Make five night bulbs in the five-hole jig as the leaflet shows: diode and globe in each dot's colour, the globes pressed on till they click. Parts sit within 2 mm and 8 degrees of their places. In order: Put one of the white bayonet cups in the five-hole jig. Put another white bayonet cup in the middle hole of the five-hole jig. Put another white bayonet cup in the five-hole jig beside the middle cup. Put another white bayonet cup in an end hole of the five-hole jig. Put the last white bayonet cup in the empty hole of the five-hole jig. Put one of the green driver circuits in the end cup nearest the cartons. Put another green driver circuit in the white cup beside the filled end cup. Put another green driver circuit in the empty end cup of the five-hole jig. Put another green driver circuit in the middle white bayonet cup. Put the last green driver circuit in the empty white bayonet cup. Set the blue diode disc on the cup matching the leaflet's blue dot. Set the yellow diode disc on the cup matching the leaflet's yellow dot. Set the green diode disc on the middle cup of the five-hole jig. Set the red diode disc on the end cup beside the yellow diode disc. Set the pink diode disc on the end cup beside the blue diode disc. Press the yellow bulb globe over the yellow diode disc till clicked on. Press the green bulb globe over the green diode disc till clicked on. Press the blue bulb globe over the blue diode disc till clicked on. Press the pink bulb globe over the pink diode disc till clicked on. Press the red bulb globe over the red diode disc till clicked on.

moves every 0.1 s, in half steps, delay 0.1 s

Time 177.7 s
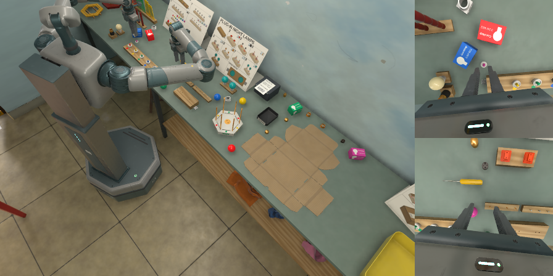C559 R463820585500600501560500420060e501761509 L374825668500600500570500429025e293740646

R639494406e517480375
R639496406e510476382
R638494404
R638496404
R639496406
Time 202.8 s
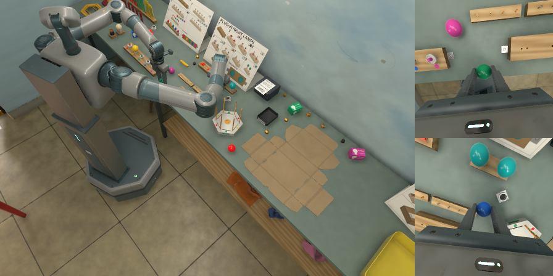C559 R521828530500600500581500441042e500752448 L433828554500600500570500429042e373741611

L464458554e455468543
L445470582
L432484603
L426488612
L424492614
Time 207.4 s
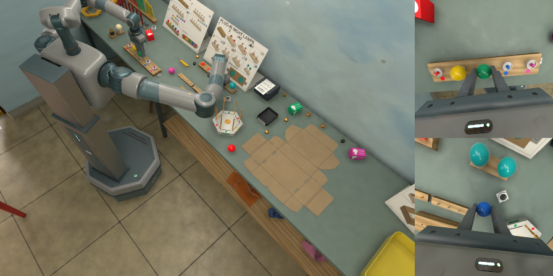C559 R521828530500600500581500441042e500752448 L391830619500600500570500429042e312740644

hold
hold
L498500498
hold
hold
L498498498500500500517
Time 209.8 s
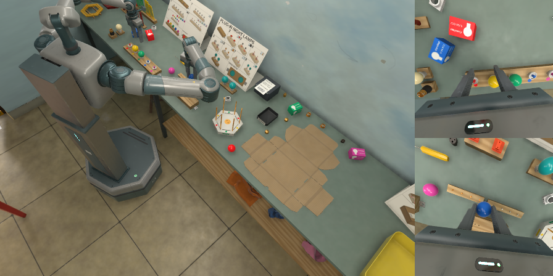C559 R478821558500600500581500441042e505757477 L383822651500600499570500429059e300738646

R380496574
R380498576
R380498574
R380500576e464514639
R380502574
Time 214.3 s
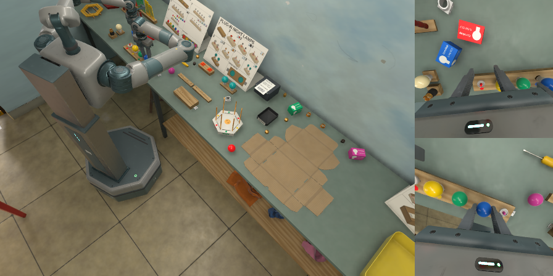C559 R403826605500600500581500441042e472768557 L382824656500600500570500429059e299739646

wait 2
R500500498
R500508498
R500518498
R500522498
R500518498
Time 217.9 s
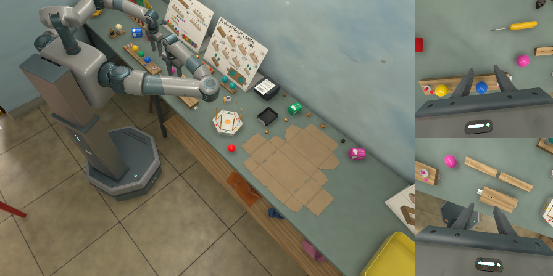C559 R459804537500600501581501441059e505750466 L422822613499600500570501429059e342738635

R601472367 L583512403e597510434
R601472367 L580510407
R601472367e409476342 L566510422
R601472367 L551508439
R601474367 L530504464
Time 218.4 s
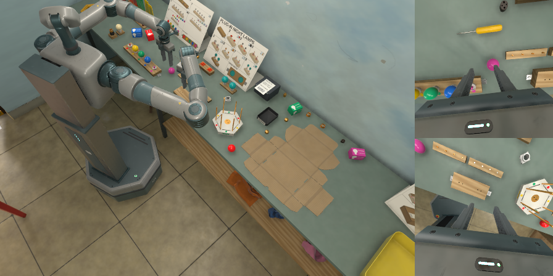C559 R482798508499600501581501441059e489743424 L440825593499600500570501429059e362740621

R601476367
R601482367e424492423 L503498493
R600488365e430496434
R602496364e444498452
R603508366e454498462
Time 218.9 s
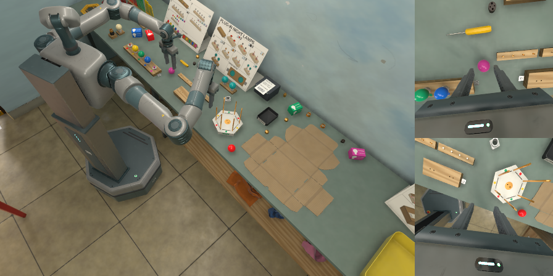C559 R504794480499600501581501441059e471740403 L444826588500600500570500429059e366741618

R596540376e466500474
R588572385e473506479
R582598395e488512490
R577608402e497518496
R568606411
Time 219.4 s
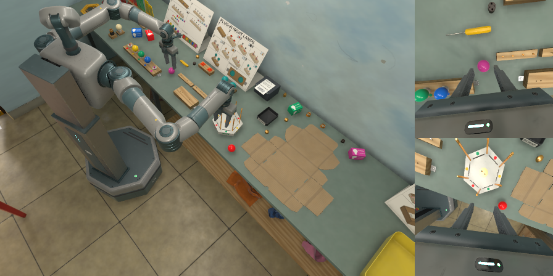C559 R525804454499600501581502441059e463741396 L445825588500600500570500429059e366741618

R560596421
R549580438
R538560452
R523536473
R512516488
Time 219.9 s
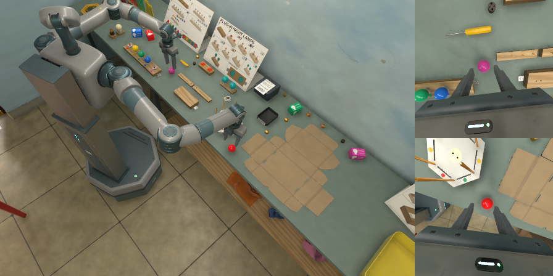C559 R538824438499600501581501441059e464743397 L445826588500600500570500429059e366741618

hold
hold
hold
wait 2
R496496503 L496498501
hold
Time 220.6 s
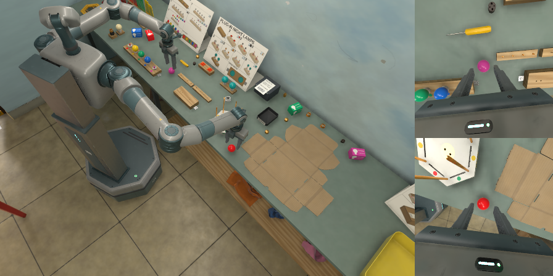C559 R539826436500600500581500441059e465744397 L445826588500600500570500429059e366741618

R496496503
hold
R496498501
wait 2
R498512498 L496514499
R498526498e507512505 L496528499
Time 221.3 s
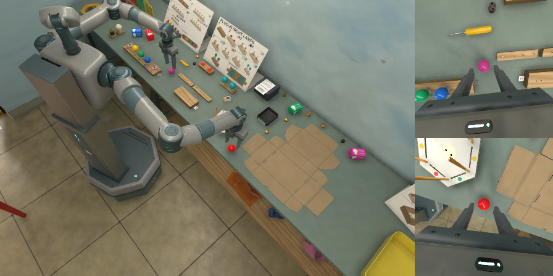C559 R539826437500600500581500441059e465743397 L444826588500600500570500429059e366741618

R498538498e509516506 L498542498
R498542500 L498544500
R498544500 L498544500
R496542501 L498542500
R496532501 L498532498
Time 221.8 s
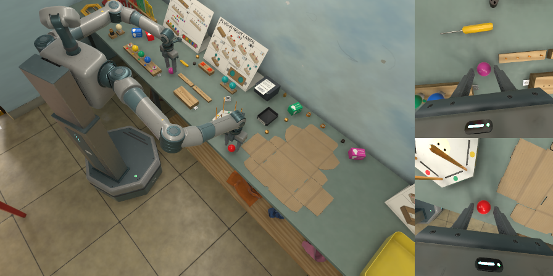C559 R539835437500600500581500441059e466746398 L444835588500600500570500429059e366747618

R496520499 L498522498
R498508498
R498502498
hold
hold
R498498500500500500460 L498498498500500500460
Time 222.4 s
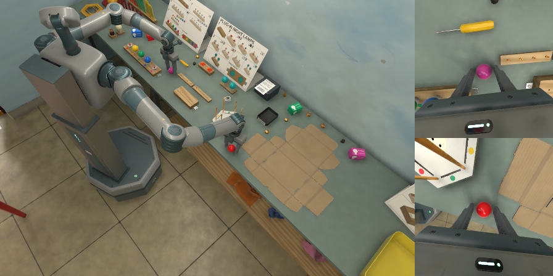C559 R539839437500600500581500441059e467746399 L444839588500600500570500429059e367750617

R498498500500500500460 L498498498500500500460
R498498498500500500460 L498498498500500500460
R498496498500500500490 L498498498500500498490
R498496498500500500490 L498498500500500498490
R498496498500500498490 L496498501502500500490
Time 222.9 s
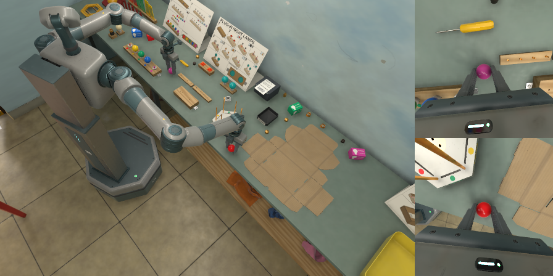C559 R539839437500600500581500441043e467746399 L444839588500600500570500429042e367750617

R498494500 L496496501
R498490500 L498490498500500500500
R498478500 L498478498
R496462499e498498498 L498462498
R496450499e495498497 L498450500e500468500
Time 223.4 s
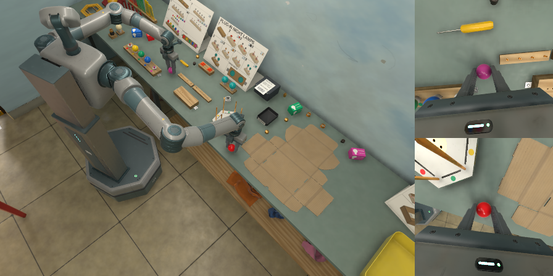C559 R539837437500600500581500441043e466746398 L444837588500600500570500429042e367749618

R496446499e495496497 L498446500
R498456500e500496500 L498454500
R498474500 L496474499
R498488500
hold
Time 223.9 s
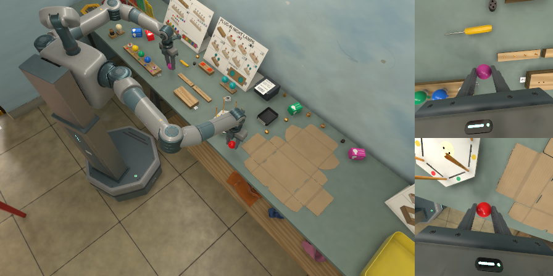C559 R539828437500600500581500441043e465745397 L444828588500600500570500429042e366743618

hold
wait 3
R497496496
hold
hold
hold
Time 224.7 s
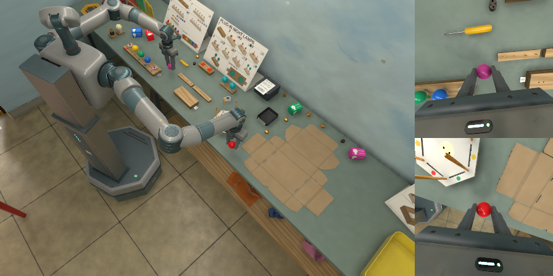C559 R539828437500600500581500441043e464745397 L444828588500600500570500429042e366743618

R498498500
hold
L496494501
L490476500
L474460503
L440462505
L406476510
L387492514e422476558
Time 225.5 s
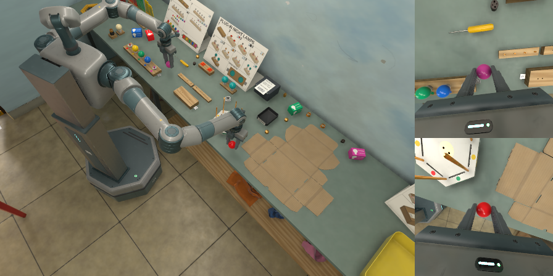C559 R539828437500600500581500441043e465745397 L440824589500600500570500429042e362740621

L383500514e421480554
L396504512e431488544
L416504508e447500533
L448502504500500502500
L472502501
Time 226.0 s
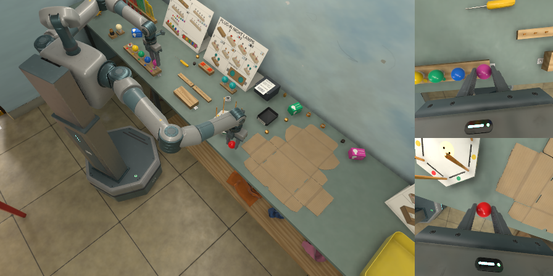C559 R539828437500600500581500441043e465745397 L418823591501600500570499429042e346736632

L490500500
hold
hold
L498512500
L498526500
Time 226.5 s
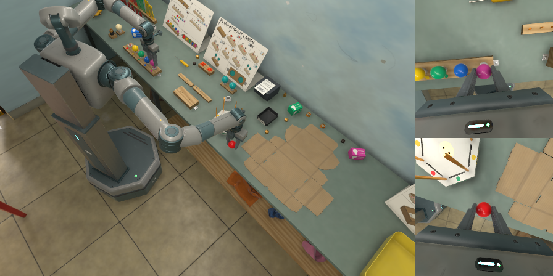C559 R539828437500600500581500441043e465745397 L415824591500600500570500429042e344736633

L498534500
L498530500
L498526498
L496522499
L498520500
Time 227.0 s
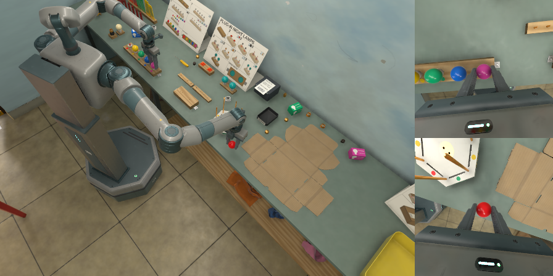C559 R539828437500600500581500441043e465745397 L415830591500600500570500429042e344740633

L496522501
hold
L496518501
L496510501
L496498499
L496482499
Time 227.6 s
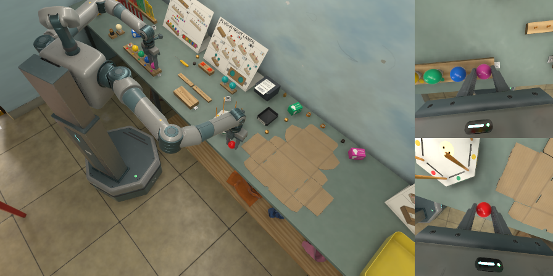C559 R539828437500600500581500441043e465745397 L416830591500600500570500429042e344741633

L496470499
L496468499
hold
hold
hold
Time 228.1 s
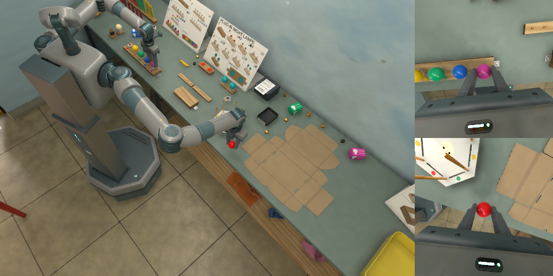C559 R539828437500600500581500441043e465745397 L415826591500600500570500429042e344739633

hold
L498508500e506500497
L498518500
L500522498
L498520498
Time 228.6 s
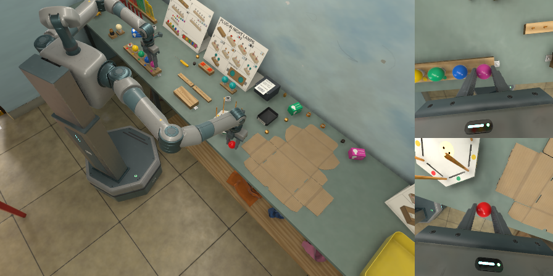C559 R539828437500600500581500441043e465745397 L415827591500600500570500429042e344739633

hold
hold
hold
L498498500500500500517
hold
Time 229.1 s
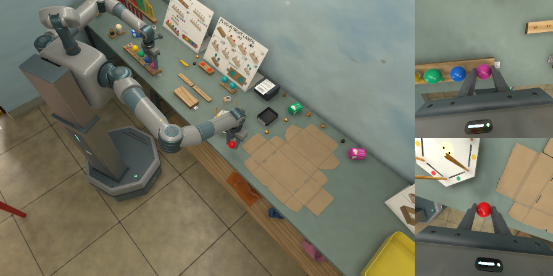C559 R539828437500600500581500441043e465745397 L415830591500600500570500429042e344740633

hold
hold
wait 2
R493472505 L498474498
R489446514 L492448502
R477418531 L466434513
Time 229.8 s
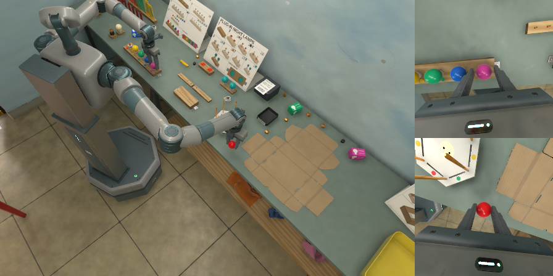C559 R539826437500600500581500441043e464744397 L416828591500600500570500429059e344738633

R464400548500500502500e498488498 L434438527
R456382566 L402456541
R448372577 L384474551
R442378589 L372488555
R434392600e527490521 L371492558e366492536
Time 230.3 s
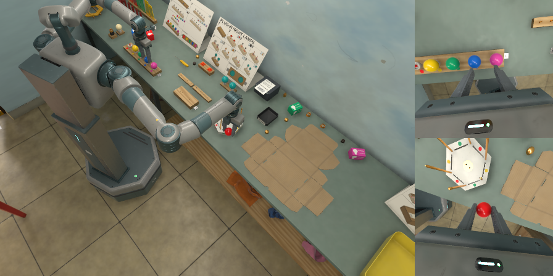C559 R532806447501600500581500441043e463741396 L402818597500600500570500429059e329732639

R425426616e536500528 L370496556e363490528
R415460628e544504536 L370500556e361494521
R408482638e553506545 L370502554
R405494641e562508555 L368506556
R403500643 L368508556
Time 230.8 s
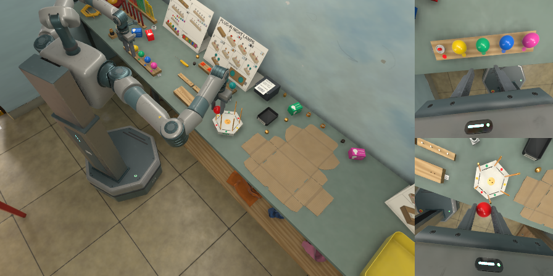C559 R516791472501600500581499441043e470740402 L374818609501600500570500429059e299731645

R403506641 L370510556
R401510641 L370512556
R401514641 L372514555e352516472
R401516639 L374518553e356514463
R398516638 L381518549
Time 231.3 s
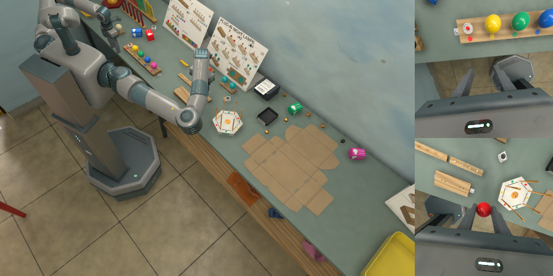C559 R496793502501600499581499441043e486742419 L346820621501600500570500429059e265734642

R398518636 L398514542
R398516636e574530673 L419510534
R397518634e562526684 L451506520
R397518634e547524693 L475504509
R395518632e532522698
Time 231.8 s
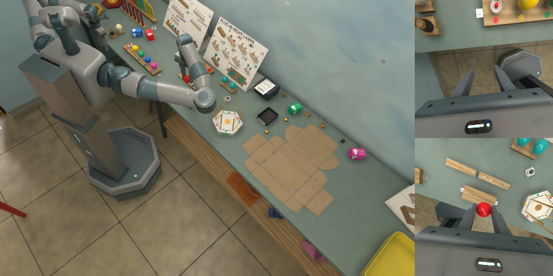C559 R474796531500600499581500441043e502748454 L326823630500600500570500429059e243737633

R395518630
R392518629
R390518629e485518694
R388518627e471496687
R390518625e459492677
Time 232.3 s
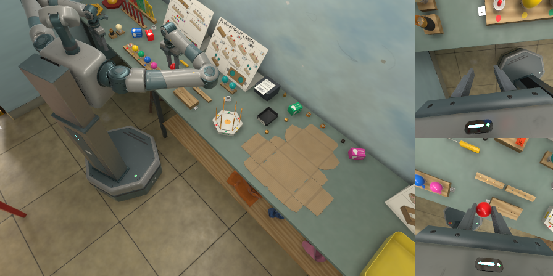C559 R451801559500600499581500441043e505753497 L325824630500600500570500429059e242737633

R389520623e442498674
R389522623e434510663
R387522624
R387522622 L500498498
R387520622
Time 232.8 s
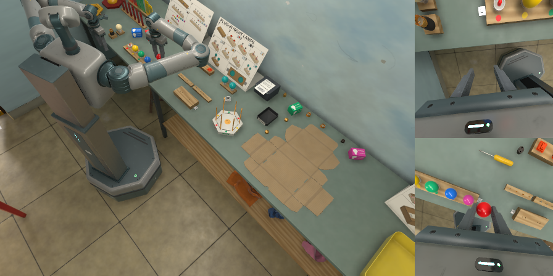C559 R427806586500600499581499441043e492753535 L325824630500600500570500429059e242738633

R387522620
R385522620
R384524618
R384524618
R386524618
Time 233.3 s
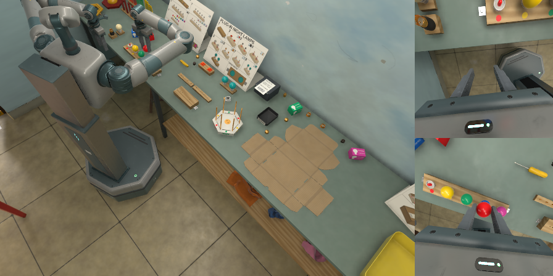C559 R402811612500600499581499441043e469755563 L325824630500600500570500429059e242738633

R386524618
R388524615
R396530606
R410534593
R430538571
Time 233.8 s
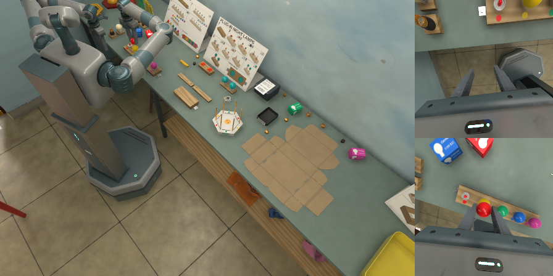C559 R376816637500600498581499441043e439756581 L325824630500600500570500429059e242738633

R451538552
R475526529
R492514514
hold
hold
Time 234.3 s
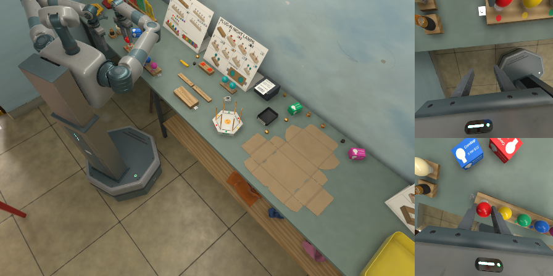C559 R365823648500600500581500441043e424759586 L325824630500600500570500429059e242738633

R502498498
hold
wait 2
R503498495 L504498497
hold
hold
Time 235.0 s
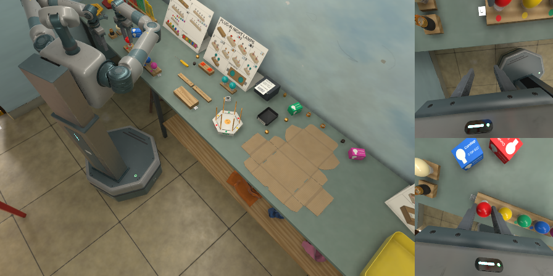C559 R366823648500600500581500441043e424759585 L325824630500600500570500429059e242738633

hold
L501498496
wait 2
R502512498
R502528498
R502534498
R499530496
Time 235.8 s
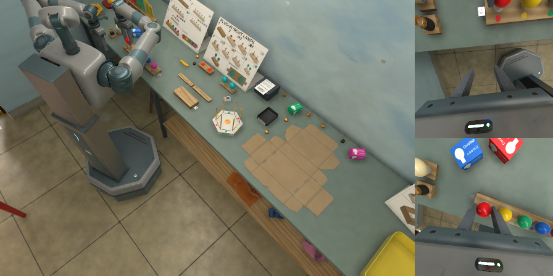C559 R366825648500600500581500441043e424760585 L325824630500600500570500429059e243738633

R499524496
R501522496
R502518498
R502520498
hold
